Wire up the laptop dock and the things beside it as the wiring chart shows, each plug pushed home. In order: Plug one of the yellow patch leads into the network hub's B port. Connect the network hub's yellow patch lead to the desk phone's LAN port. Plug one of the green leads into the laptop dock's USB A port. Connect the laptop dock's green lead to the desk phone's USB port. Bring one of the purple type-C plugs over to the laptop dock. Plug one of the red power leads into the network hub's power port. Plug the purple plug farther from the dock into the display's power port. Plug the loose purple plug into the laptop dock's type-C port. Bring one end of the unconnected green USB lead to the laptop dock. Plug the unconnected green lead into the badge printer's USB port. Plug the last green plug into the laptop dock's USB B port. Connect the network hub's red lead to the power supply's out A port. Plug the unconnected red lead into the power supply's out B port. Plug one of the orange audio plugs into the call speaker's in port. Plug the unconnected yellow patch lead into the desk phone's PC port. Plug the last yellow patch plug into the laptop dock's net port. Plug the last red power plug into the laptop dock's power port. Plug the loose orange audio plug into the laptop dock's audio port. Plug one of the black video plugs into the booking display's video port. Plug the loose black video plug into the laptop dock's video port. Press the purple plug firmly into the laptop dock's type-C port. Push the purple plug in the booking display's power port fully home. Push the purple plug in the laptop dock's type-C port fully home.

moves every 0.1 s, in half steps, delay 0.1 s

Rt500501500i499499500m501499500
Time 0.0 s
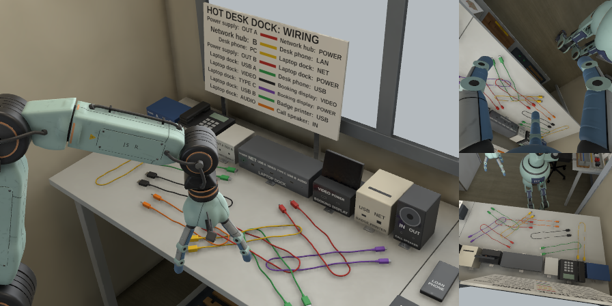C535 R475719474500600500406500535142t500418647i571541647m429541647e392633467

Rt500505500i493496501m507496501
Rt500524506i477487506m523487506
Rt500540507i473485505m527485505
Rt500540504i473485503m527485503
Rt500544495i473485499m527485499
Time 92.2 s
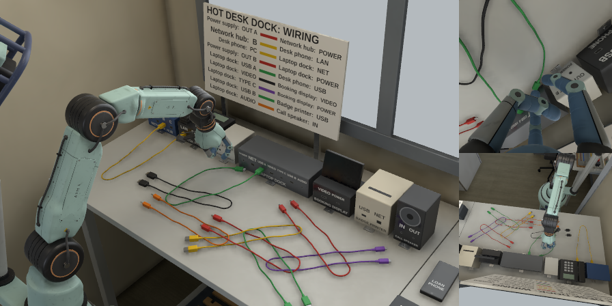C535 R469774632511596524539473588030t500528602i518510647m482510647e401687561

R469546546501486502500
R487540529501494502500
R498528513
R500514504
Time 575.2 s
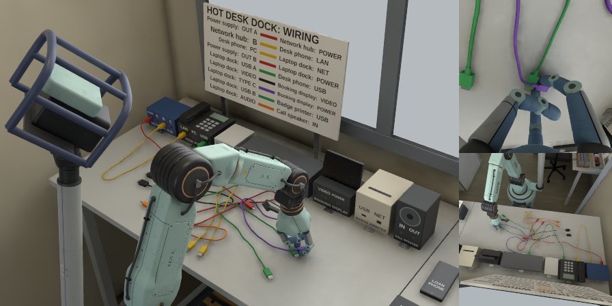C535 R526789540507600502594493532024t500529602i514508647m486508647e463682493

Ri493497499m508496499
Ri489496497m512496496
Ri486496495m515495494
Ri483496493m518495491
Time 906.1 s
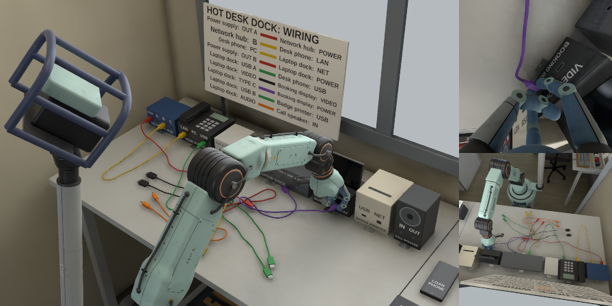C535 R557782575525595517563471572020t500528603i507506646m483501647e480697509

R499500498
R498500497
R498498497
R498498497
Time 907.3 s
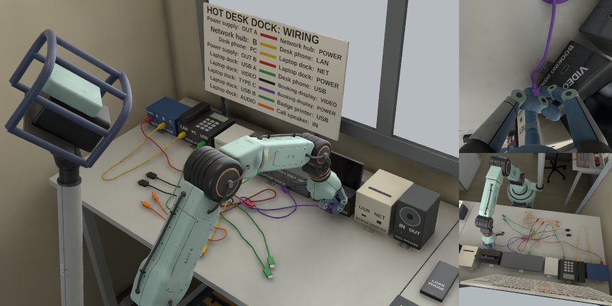C535 R555782573525595517564471571026t500528602i498518643m483497644e478695507

hold
Rm502501499
Ri498499499m505496497
Ri498500499m506494495
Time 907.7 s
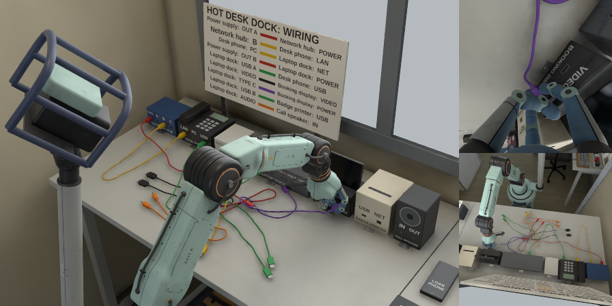C535 R555782573524595517564471571026t500528603i501515644m480499646e478695507

Rt500500499m506494495
Rm504496496
Rm500499499
hold
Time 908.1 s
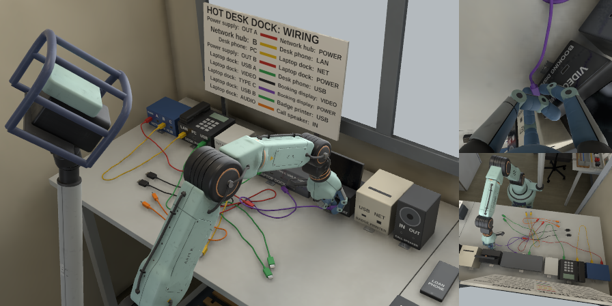C535 R555782573524595517564471571024t500528602i501515644m485492641e478695507

hold
hold
hold
R497502495
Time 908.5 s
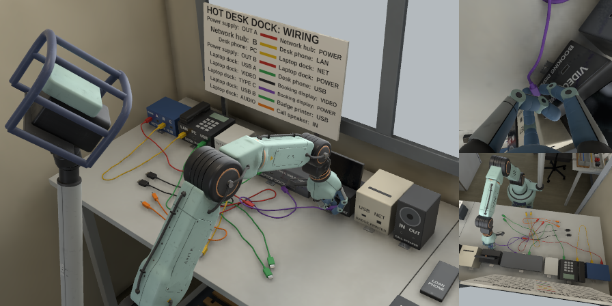C535 R555782573524595517564471571025t500528602i500515644m483493641e478695507

R491506489500498500500
R484510481498494504500
R480514474494490510500
R479516473492488514500
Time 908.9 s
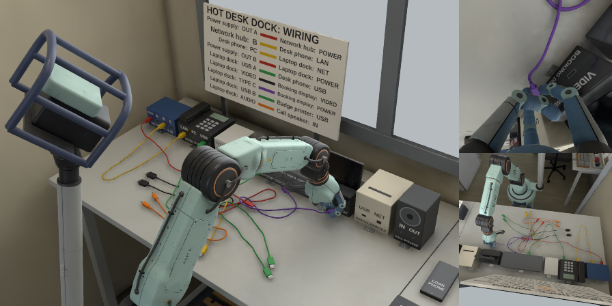C535 R552784570522596517563473573025t500528602i500515644m483493641e477694506

R479516473490486515500
R478514471492486514500
R479512473493488511500
R483510480
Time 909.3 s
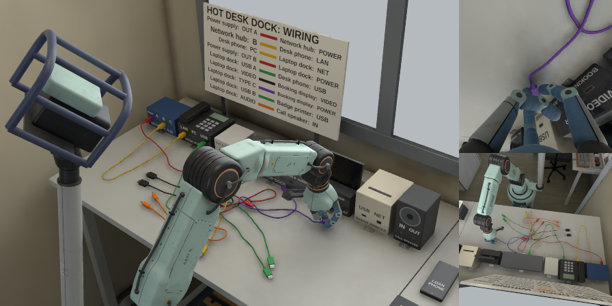C535 R547787563510599513557484580025t500528602i500515644m483493641e478694505

R490506487499498503500
hold
R499500498
hold
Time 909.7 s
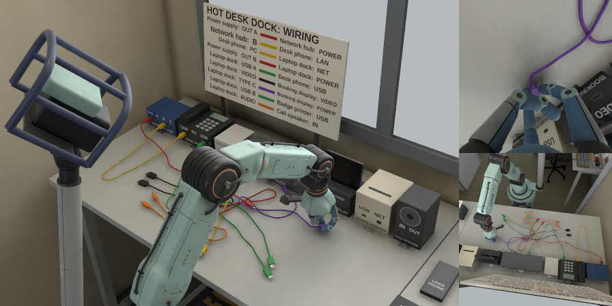C535 R545788561508599512556486582025t500528602i500515644m483493641e477693504

hold
Ri510505500m491506499
Ri511506499m489506498
Ri512505499m490508498
Ri514500502m495511504
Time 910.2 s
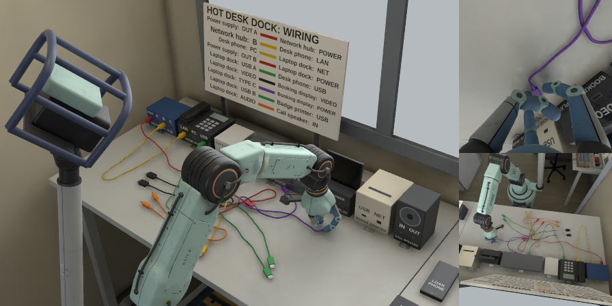C535 R545788561508599512556486582033t500528602i508519643m476497639e477693504

Ri511496504m501511506
Ri507494503m504509505
Rm505505503
hold
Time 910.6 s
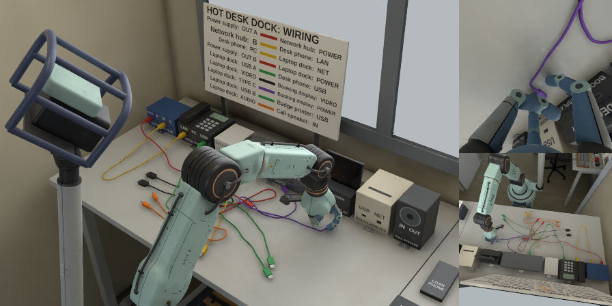C535 R545788561508599512556486582037t500528602i520515646m475510645e477693504

Ri500498501m502501501
hold
Ri500499500
hold
hold
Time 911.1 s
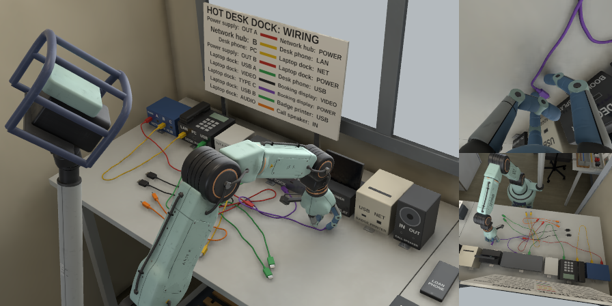C535 R545788561508599512556486582035t500528602i520513647m478511646e477693504

Ri496497500m506498500
hold
hold
hold
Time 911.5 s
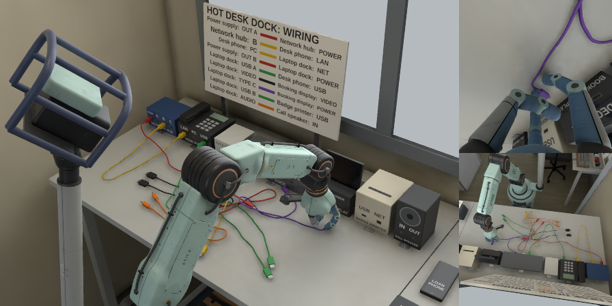C535 R545788561508599512556486582030t500528602i517510647m483510646e477693504

hold
hold
hold
hold
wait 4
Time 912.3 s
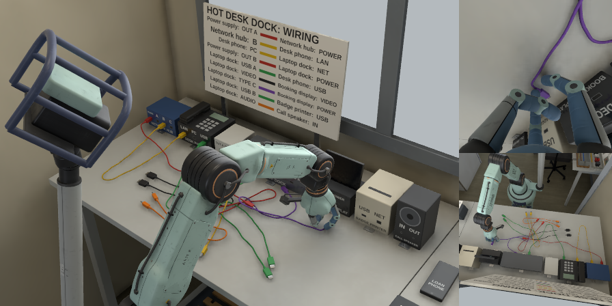C535 R545788561508599512556486582028t500528602i516510646m484509646e477693504

hold
hold
R501496502
R504492502498504501500
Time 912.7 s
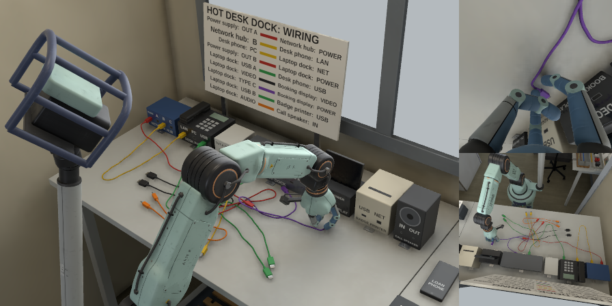C535 R545788561508599512556486582028t500528602i516510646m484509646e477693504

R508492502495512503500
R513492506491518505500
R516494507491524508500
R517498509491526508500
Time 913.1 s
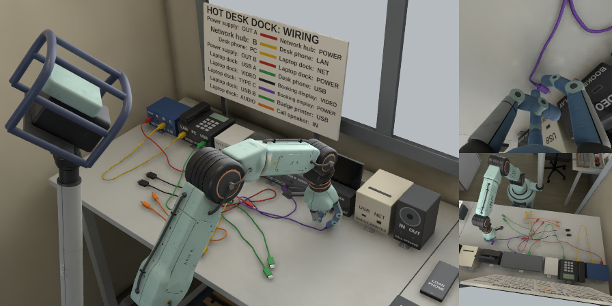C535 R547786562506600507564491576028t500528602i516510646m484509646e479695506

R517502506491522508500
R515502505492518507500
R512504505498510504500
R506504503
